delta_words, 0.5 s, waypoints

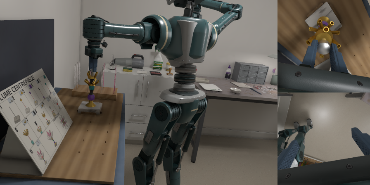R 416 46 1848, 0 100 0, 74 0 67, 110. L -223 294 1287, 0 100 0, 66 0 -75, 26. Base. Camera 548, 3 30 95, 99 -11 0

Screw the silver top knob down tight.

R right 0 L right 1 down 1 away 1 cw 68 close 26 B500500500
